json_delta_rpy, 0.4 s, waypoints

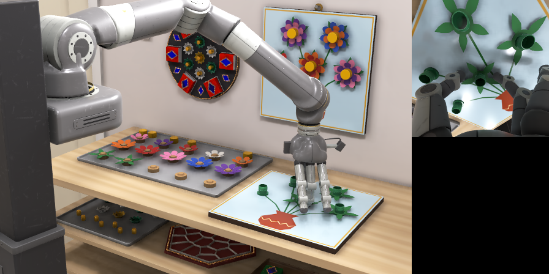R 623 -278 840, -2 -2 -100, -68 -73 3, 61, tips 0 -46 176, 30 122 159, 0 39 178, -30 123 159. Base. Camera -680 -1134 1527, 69 65 -32, 69 -72 1

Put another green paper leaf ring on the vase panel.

{"arm": {"position": {"x": 0.1, "y": 0.0, "z": 18.1}, "rotation": {"roll": 0.0, "pitch": 0.0, "yaw": 0.1}, "grip": 0.38, "thumb": {"thumb_x": 0.0, "thumb_y": 4.2, "thumb_z": 0.0}, "index": {"index_x": 0.0, "index_y": 1.7, "index_z": -1.7}, "middle": {"middle_x": 0.0, "middle_y": 0.7, "middle_z": 0.2}, "ring": {"ring_x": 0.0, "ring_y": 1.5, "ring_z": -1.5}}}
